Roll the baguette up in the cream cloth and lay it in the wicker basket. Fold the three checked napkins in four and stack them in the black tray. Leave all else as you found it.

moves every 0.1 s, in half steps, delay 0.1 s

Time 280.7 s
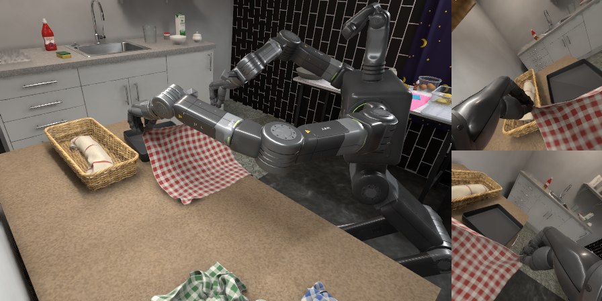C530 R492604514484599505426484566000t515539625i522550625m504547626r487547622l472549609e563552561 L438604463477593530572537441000t513458625i521451625m504449626r487453622l472451609e534581397

R480522526501500503500 L479520528
R485516520503500504500 L485516520
R490510515 L493510514500498500500
L498502508
hold
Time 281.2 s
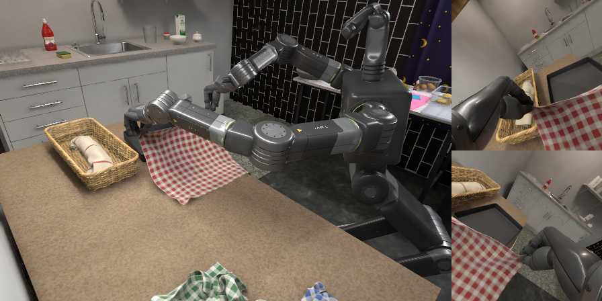C530 R487609519482598507426482565000t515539625i522550625m504547626r487547622l472549609e562556563 L434609468476593530572537441000t513458625i521451625m504449626r487453622l472451609e531584404

hold
hold
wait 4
R509500496 L509500496
R515502488501500503500 L515502488501502503500e507500481
R524504479503498504500 L524504479
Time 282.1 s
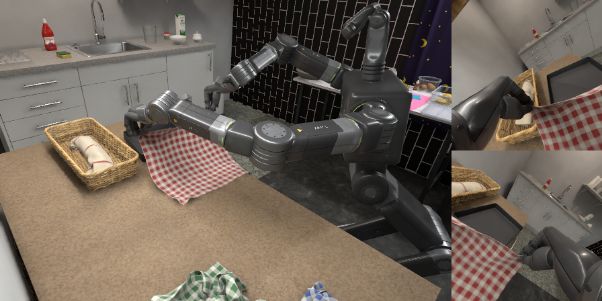C530 R488609518482598507426482565000t515539625i522550625m504547626r487547622l472549609e562556563 L434609468476593530572537441000t513458625i521451625m504449626r487453622l472451609e531584404

R529506474503498504500 L530504473501502503500
R533512470503498504500 L533512470501504503500
R533514467504498506500 L534514468503504504500
R533516467504496506500e496498478 L534516468503504504500
R534516468504496505500 L535514466503502504500
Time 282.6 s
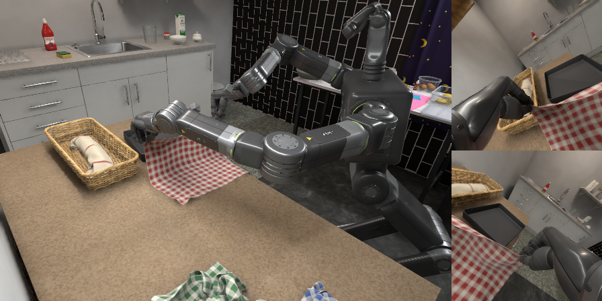C530 R494612511478597509426477563000t515539625i522550625m504547626r487547622l472549609e561556560 L441612461474591532569540440000t513458625i521451625m504449626r487453622l472451609e536585394

R534518468504496505500 L534516468504502505500
R534520468504496506500 L534518468504500505500
R532522469505496507500e489522478 L533522470504500505500
R531524471506496505500e485536481 L532524469506500505500
R531528471506496505500e483546485 L532526469506500505500
